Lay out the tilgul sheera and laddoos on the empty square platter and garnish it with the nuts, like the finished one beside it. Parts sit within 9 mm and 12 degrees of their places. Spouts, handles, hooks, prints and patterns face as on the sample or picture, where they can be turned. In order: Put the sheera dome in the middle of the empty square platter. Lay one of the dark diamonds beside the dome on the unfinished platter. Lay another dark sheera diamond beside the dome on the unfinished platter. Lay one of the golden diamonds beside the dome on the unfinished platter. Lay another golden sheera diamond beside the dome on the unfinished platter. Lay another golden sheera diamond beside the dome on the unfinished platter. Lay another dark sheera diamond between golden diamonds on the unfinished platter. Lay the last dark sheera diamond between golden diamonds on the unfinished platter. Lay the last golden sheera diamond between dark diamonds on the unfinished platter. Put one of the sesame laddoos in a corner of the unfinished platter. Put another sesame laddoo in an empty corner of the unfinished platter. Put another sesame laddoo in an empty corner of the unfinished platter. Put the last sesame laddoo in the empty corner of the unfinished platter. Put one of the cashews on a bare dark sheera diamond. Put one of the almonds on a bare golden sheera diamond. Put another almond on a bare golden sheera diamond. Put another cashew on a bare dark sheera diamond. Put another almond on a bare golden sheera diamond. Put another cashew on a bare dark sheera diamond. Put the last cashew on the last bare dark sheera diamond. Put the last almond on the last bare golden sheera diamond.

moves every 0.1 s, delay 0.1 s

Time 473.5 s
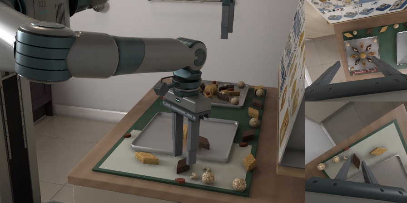C520 R516618481500600500445500584044e447538432 L568569637500600500468500405128e509513697

R499500500
R499505501
R499510501500499500500
R499513501
R499513500500499500497
R499509500
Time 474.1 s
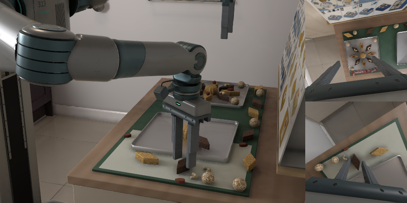C520 R516621481500600500444500583044e447540433 L568569637500600500468500405128e509513697

R499505500500500499497
hold
R499500500500500500497
hold
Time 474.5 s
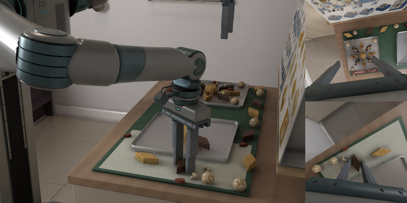C520 R516624481500600500444500583038e447541433 L568569637500600500468500405128e509513697

R499499500500500500497
hold
R499499500500500500497
hold
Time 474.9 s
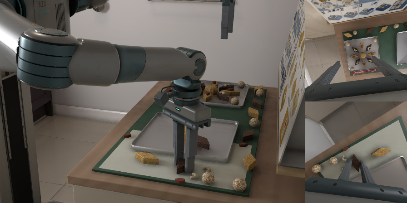C520 R516624481500600500444500583032e447541433 L568569637500600500468500405128e509513697

R499499500500500500497
hold
hold
R499492500
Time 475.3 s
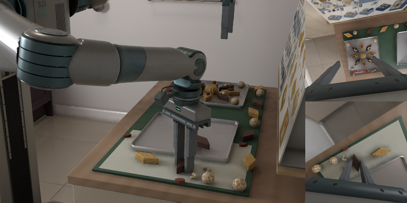C520 R516624481500600500444500583030e447541433 L568569637500600500468500405128e509513697

R498485502500501500500
R496479510500504500500
R494479521500509500500
R490485538500515500500
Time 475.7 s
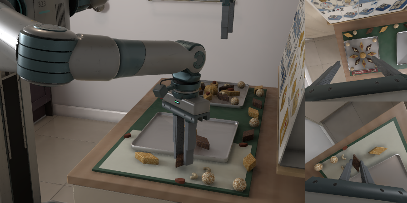C520 R515619483500600500447500585029e447539433 L568569636500600500468500405128e509513697

R486493551500520500500
R484499559500523500500e526503522
R483501562500524500500e529504526
R483503560500523500500e529505527
